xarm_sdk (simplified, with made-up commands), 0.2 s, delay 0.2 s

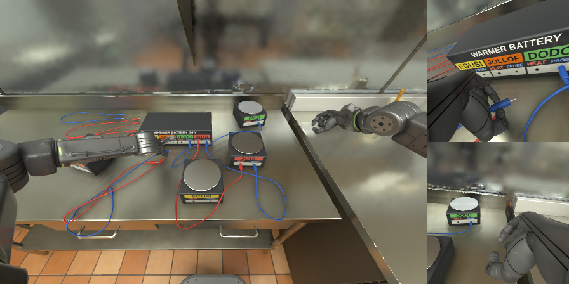R 561 -357 210, 21 51 -84, 94 -34 3, 8, tips 15 24 90, 15 54 92, 6 36 62, -8 34 55, -18 33 50. L 583 213 45, 12 -27 -96, -83 -55 5, 2, tips 14 -27 90, 16 -46 91, 5 -37 55, -8 -34 50, -18 -33 45. Base. Head 0 45. Camera 135 -1 565, 71 0 -71, 0 -100 0
right.set_servo_cartesian([560.6, -356.5, 210.0, 178.1, -33.1, 71.2])
right.set_gripper_position(89)
right.move_thumb(14.7, 24.3, 90.1)
right.move_index(14.5, 54.3, 91.5)
right.move_middle(5.7, 36.2, 62.4)
right.move_ring(-8.4, 33.8, 55.3)
right.move_little(-17.5, 33.0, 50.1)
left.set_servo_cartesian([582.7, 212.8, 44.5, 177.0, -16.7, -55.6])
left.set_gripper_position(21)
left.move_thumb(14.1, -27.0, 90.1)
left.move_index(15.6, -46.3, 91.4)
left.move_middle(5.2, -36.7, 54.6)
left.move_ring(-8.1, -34.5, 49.5)
left.move_little(-17.7, -32.9, 45.5)
base.move(0.0, 0.0, 0.0)
head.move(-0.1, 44.9)

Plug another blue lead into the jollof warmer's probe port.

right.set_servo_cartesian([560.6, -356.6, 209.9, 178.1, -33.1, 71.2])
right.set_gripper_position(95)
right.move_thumb(14.8, 24.2, 90.0)
right.move_index(14.0, 54.1, 91.4)
right.move_middle(5.7, 36.4, 62.1)
right.move_ring(-8.5, 33.8, 55.5)
right.move_little(-18.0, 33.1, 49.4)
left.set_servo_cartesian([575.0, 226.0, 121.0, 180.3, -32.1, -54.9])
left.set_gripper_position(0)
left.move_thumb(14.5, -30.5, 88.6)
left.move_index(15.7, -43.0, 89.7)
left.move_middle(5.1, -36.8, 54.5)
left.move_ring(-8.1, -34.6, 49.3)
left.move_little(-17.7, -33.9, 44.5)
head.move(-0.1, 45.0)
